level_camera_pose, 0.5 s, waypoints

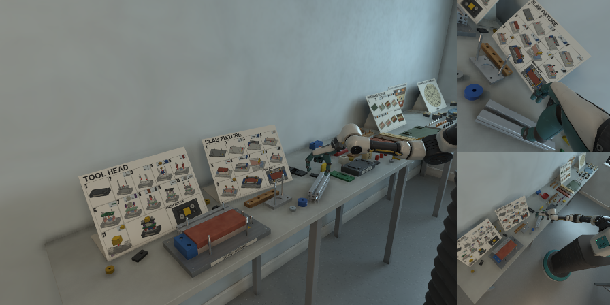R 382 555 1222, -8 99 6, -83 -10 56, 62, tips 15 8 125, 24 85 125, 7 85 125, -10 41 66, -22 39 60. Base. Camera 664, -1 35 94, 100 4 0
R596639555492599506417490556062t500500500i500500500m500500500r500500500l500500500 B500500500

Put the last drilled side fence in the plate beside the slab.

R601646559491599505416490554062l500501500
